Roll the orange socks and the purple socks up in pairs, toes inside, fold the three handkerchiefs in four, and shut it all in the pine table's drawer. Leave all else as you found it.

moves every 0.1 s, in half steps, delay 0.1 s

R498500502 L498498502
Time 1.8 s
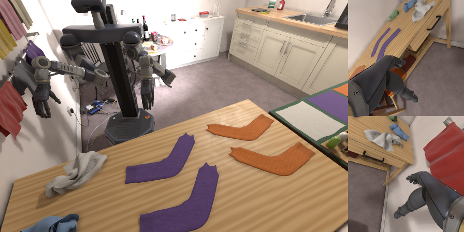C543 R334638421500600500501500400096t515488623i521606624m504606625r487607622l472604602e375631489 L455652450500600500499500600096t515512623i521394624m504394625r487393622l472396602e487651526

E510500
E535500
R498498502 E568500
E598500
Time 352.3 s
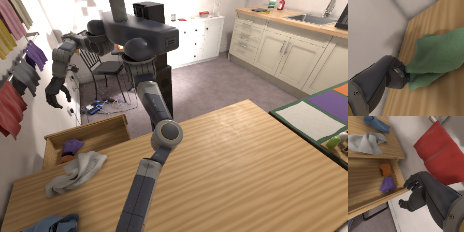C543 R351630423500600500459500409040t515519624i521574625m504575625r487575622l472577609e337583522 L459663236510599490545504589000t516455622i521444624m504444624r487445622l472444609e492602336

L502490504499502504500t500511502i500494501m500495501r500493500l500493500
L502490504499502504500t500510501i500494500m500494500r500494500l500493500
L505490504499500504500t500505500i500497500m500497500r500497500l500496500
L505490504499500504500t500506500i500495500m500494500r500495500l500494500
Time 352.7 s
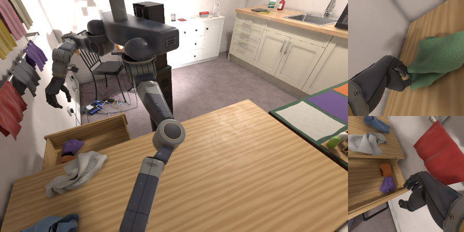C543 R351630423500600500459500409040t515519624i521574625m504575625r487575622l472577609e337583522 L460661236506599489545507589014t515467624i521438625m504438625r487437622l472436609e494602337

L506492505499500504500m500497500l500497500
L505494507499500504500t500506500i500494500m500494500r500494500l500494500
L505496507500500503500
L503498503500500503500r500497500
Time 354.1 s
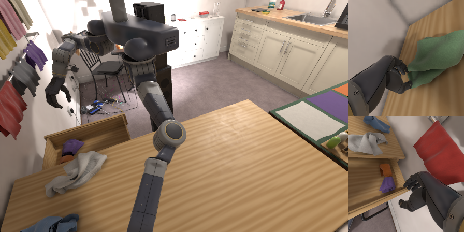C543 R351630423500600500459500409040t515519624i521574625m504575625r487575622l472577609e337583522 L460662236502600490550507586026t516472624i521432625m504431625r487431622l472429609e493603337

L500508503t500495499i500503500m500501500r500505500l500505500
L502508501t501492499i500504500m500502500r500505500
L500508503t500503501i500499500m500500501r500499500l500499500
hold
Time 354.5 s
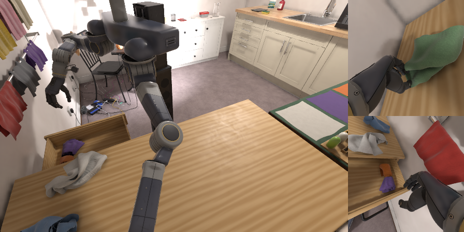C543 R351630423500600500459500409040t515519624i521574625m504575625r487575622l472577609e337583522 L460665236503600491552506585020t515469623i521435625m504432625r487435622l472433609e491604336

Lt500509501m500499500
Lt500509502
Lt500509502
Lt500506501i500499500r500502500l500503500
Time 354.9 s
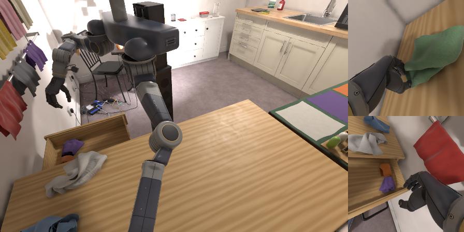C543 R351630423500600500459500409040t515519624i521574625m504575625r487575622l472577609e337583522 L459664236503600491552507585024t515471624i521432625m504432625r487432622l472429609e491604336

L502506504t501498500i500502500m500501500r500506500l500506500
Lt501494499i500504500m500502500
Lt501491498i500505499m500503499
Lt501491498i500504499m500503499r500502500l501502500
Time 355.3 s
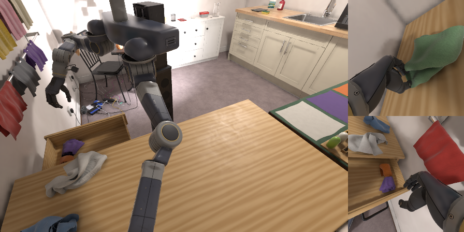C543 R351630423500600500459500409040t515519624i521574625m504575625r487575622l472577609e337583522 L460665236503600491552506585020t515469623i521435625m504433625r487437622l472435609e491604336

Lt501493498i500503499m500503499r500502500
hold
Li500502500m500502500l500501500
Li500502500r500501500l500502500
Lt500499500i500502500
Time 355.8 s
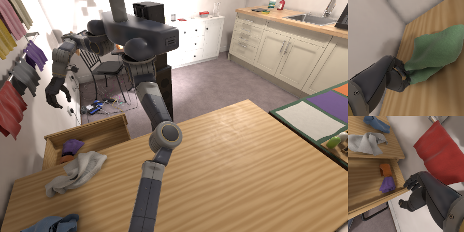C543 R351630423500600500459500409040t515519624i521574625m504575625r487575622l472577609e337583522 L460665236502600491552507585008t516461621i521439624m504437624r487439622l473437609e491604336

Lt500498500i500502500m500501500r500501500
Lm500501500r500501500l500501500
Li500502500m500502500r500501500
Lt500498500i500502499r500502500l500502500
Li500503499m500502500
Lt500498500
Lr500501500l500501500
Lt501498500i500502500m500501500r500501500
Lt501497499i500502500l500501500
Li500503500m500501500r500501500l500501500
Lm500501500r500501500l500501500
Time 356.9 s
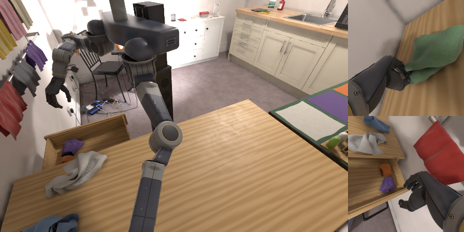C543 R351630423500600500459500409040t515519624i521574625m504575625r487575622l472577609e337583522 L460665236502600491552507585002t516459622i521441624m504441624r487443622l472441609e491604336

Lm500501500l500501500
Lt500498500i500502500m500501500r500501500l500501500
Lm500501500r500501500
Ll500501500
Lt500498500i500502499m500502500r500502500l500501500
Ll500502500
hold
Li500502500m500501500r500501500
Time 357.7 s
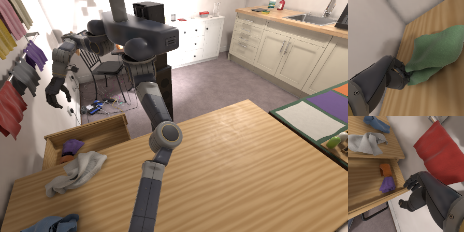C543 R351630423500600500459500409040t515519624i521574625m504575625r487575622l472577609e337583522 L460665236502600491552507585000t516455621i521444624m504444624r487446622l472444609e491604336

Lt500498499
L500498503i500503500r500501500
L500492503m500501500l500501500
L500484503t500498500
L503480503500504500500t500502501i499500500m500499500r500498500l500498500
L505482504499506502500t500510502i500495500m500494501r500492500l500493500
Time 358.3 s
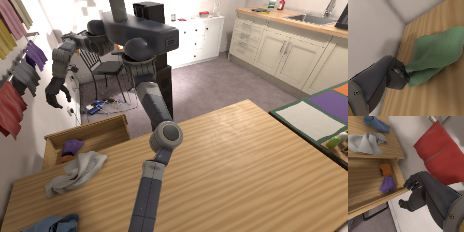C543 R351630423500600500459500409040t515519624i521574625m504575625r487575622l472577609e337583522 L459664236502600491552506585000t516456622i521445625m504445624r487447622l472445609e492604337

L503484505500504503500t500513502i500493501m500493501
L501486508500504503500t500512502i500492501m500493501r500491500l501492500
L502486510500504503500t499508501i500494500m500494500r500493500l500493500
L504488511500504503500t500507500i500494500m500494500r500493500l500492500
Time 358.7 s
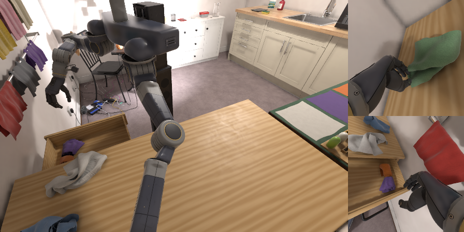C543 R351630423500600500459500409040t515519624i521574625m504575625r487575622l472577609e337583522 L460661237501600491556507583014t515467624i521438625m504438625r487439622l472438609e493603337

L505488512499504502500i500495500m500495500r500495500l500494500
L507490514499506502500t500505500i500495500m500495500r500495500l500495500e516496506
L508490515t500505500i500496500m500496500r500496500l500495500
L508490515500504503500t500506500i500494500m500494500r500494500l500494500
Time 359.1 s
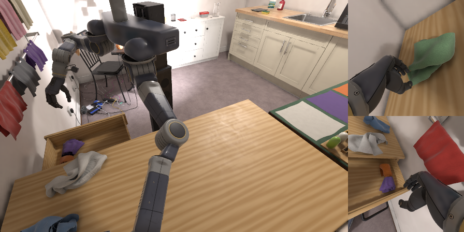C543 R351630423500600500459500409040t515519624i521574625m504575625r487575622l472577609e337583522 L461659239499600491558508581027t515474624i521432625m504432625r487431622l473429609e497603338

L506494518500506503500t500505500l500495500
L506496515
L502496510
hold
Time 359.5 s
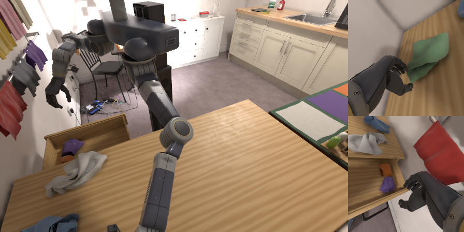C543 R351630423500600500459500409040t515519624i521574625m504575625r487575622l472577609e337583522 L462657242497600491561509579039t515480624i521426625m504426625r487425622l472423609e500604341

hold
L498498493501488498500
L494500485501476498500t500499500r500501500l500501500
L493500484503472497500i500501500m500501500
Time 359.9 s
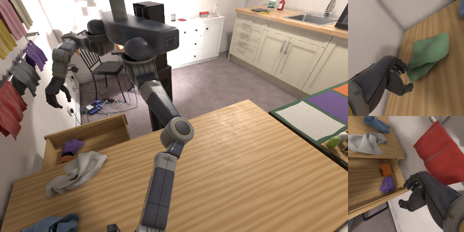C543 R351630423500600500459500409040t515519624i521574625m504575625r487575622l472577609e337583522 L463658242498600491558508581039t515480624i521426625m504426625r487425622l472423609e500604340

L493502486503472497500i500501500m499500500
L493504489503472497500t500495500i500502500m500501500
L494506495503474497500t500501500i500499500m500499500
L493510499500484497500t500501500i500500501m500501500
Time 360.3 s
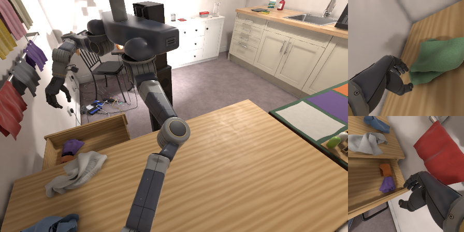C543 R351630423500600500459500409040t515519624i521574625m504575625r487575622l472577609e337583522 L461659238502600494540505592037t515479624i521427625m504426625r487426622l472424609e497602338

L495514503498494499500i500499500
L496518505i500501500m500501500
L495520506
L495518506
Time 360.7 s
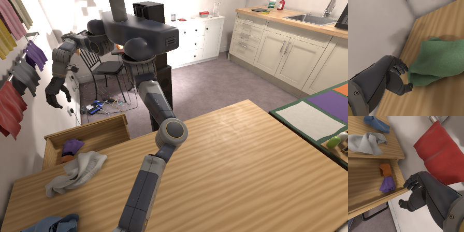C543 R351630423500600500459500409040t515519624i521574625m504575625r487575622l472577609e337583522 L460662238504600494533505594037t515479624i521427625m504427625r487426622l472424609e496602338

L498512506
L499504504
hold
Lt501499501i500501500m500502500r500502500l500502500
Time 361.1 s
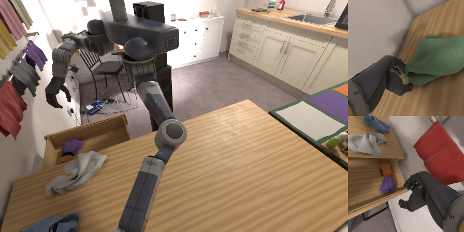C543 R351630423500600500459500409040t515519624i521574625m504575625r487575622l472577609e337583522 L459664239504600494533505594037t514479624i521427625m504427625r487426622l472424609e495604338

Lt501497500i500503500m500501500r500507500l500507500
Lt501492499i500505499m500502500
Lt501499500i500501500m500501500r500499500l500499500
Lt501499500i500501500m500502500r500498500l500498500
Lt501498500i500501500m500501500r500503500l500503500
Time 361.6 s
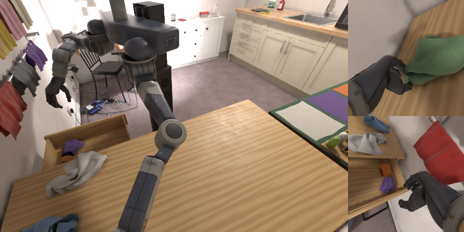C543 R351630423500600500459500409040t515519624i521574625m504575625r487575622l472577609e337583522 L459665239504600494533504594031t515476624i521431625m504429625r487432622l472430609e495604338

Lt501493499i500505499m500502500
Lt501489498i500506499m500502499r500505500l500505500
Li500505499m500503499r500503500
Lt501493499i500504500l500503500
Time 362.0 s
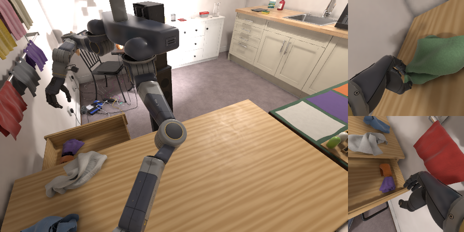C543 R351630423500600500459500409040t515519624i521574625m504575625r487575622l472577609e337583522 L459665239504600494533504594023t515471623i521435625m504431625r487434622l472432609e495604338

Lt501496499i500503500m500502500r500502500
Lt501497499m500502500r500502500l501503500
Lt500497499i500503499m500503500r500503500
Ll500502500
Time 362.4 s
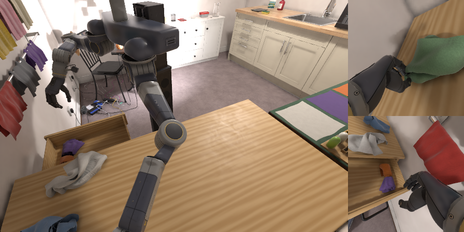C543 R351630423500600500459500409040t515519624i521574625m504575625r487575622l472577609e337583522 L459665239504600494533505594012t516464622i521438624m504434624r487437622l472436609e495604338

Lt500498500m500502500r500502500
Li500502500l500501500
Lt500498500m500501500r500501500l500501500
Lt500498500i500503500m500501500r500501500l500502500
Lt500498500m500502500r500502500
Lt500498500l500502500
Lt500497500i500503500m500502500r500502500
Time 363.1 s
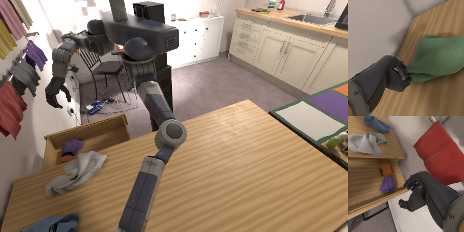C543 R351630423500600500459500409040t515519624i521574625m504575625r487575622l472577609e337583522 L459665239504600494533505594007t516462622i521441624m504437624r487441622l472439609e495604338

Lr500502500l500502500
Lt500497499i500503499m500502500
Lt500496499i500504499m500502500r500502500l500502500
Lm500502500r500502500
hold
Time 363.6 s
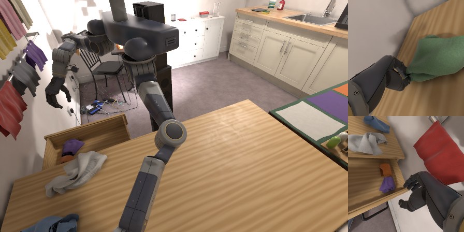C543 R351630423500600500459500409040t515519624i521574625m504575625r487575622l472577609e337583522 L459665239504600494533505594003t516460622i521443624m504440624r487443622l472441609e495604338

Lt500497499m500501500l500502500
Li500503499m500501500r500501500
hold
Lt500497499m500501500
hold
Lr500501500
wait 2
L502490504e504492498
L503480505e511486499
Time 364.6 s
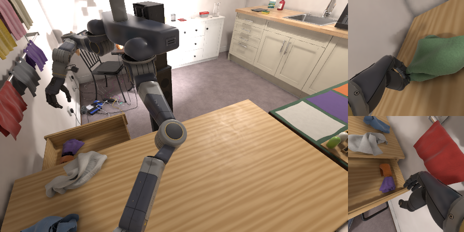C543 R351630423500600500459500409040t515519624i521574625m504575625r487575622l472577609e337583522 L459665239504600494533505594000t516459622i521444624m504442624r487446622l472444609e495604338

L503474505m500501500
L505474507
L505474507
L503474505t500496499
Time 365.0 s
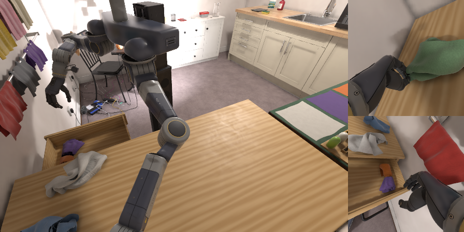C543 R351630423500600500459500409040t515519624i521574625m504575625r487575622l472577609e337583522 L460661240504600494533505594000t516459622i521444624m504443624r487446622l472444609e498602338

L503474505
L503476505i499504499l501501500
L502484504
Lm500501500r500501500
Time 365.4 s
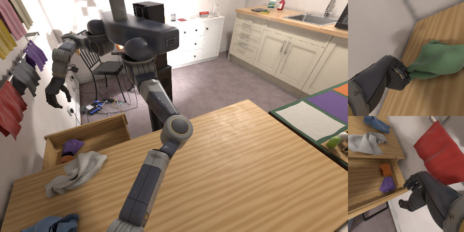C543 R351630423500600500459500409040t515519624i521574625m504575625r487575622l472577609e337583522 L461656240504600494533505594000t516458622i521444624m504443624r487446622l472444609e500600339

L500498503l500501500
hold
L500494503t501495499i500505499
L499472510496498502500
L500448516489496504500
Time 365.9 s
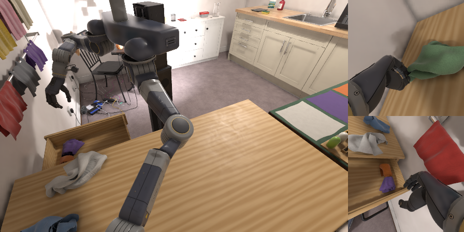C543 R351630423500600500459500409040t515519624i521574625m504575625r487575622l472577609e337583522 L460655240504600494533504594000t515458622i521445625m504444624r487447622l473445609e501600339

L502440520488494505500t501494498m500502499r500501500l500501500e539484519
L502440523489496504500i500506498
L505440525489496504500
L507442526489496504500m500501500r500501500
